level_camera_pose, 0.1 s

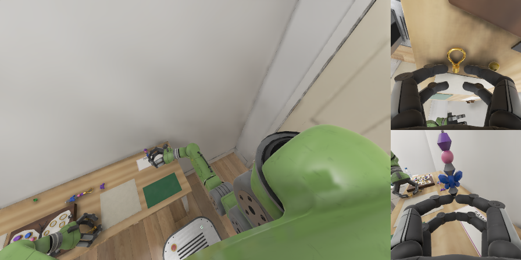R -267 689 365, -98 16 -10, -9 10 99, 3, tips 18 -11 131, 18 7 131, -18 6 130, -18 -6 130. L -479 789 56, 35 85 39, -74 0 68, 26, tips 18 21 131, 18 -21 130, -18 -21 131, -18 21 131. Base. Camera 800, 0 76 65, 100 0 0
R433672341402516490491510599003t500500500i500500500m500500500r500500500 L380697264535585539426500568026t500500500i500500500m500500500r500500500 B500500500

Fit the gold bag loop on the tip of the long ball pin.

R433672341402516490491510599000t500509494i498487491m500489494r500512493 L380697264535585539426499568021t500497499i500503500m500504499r500496499
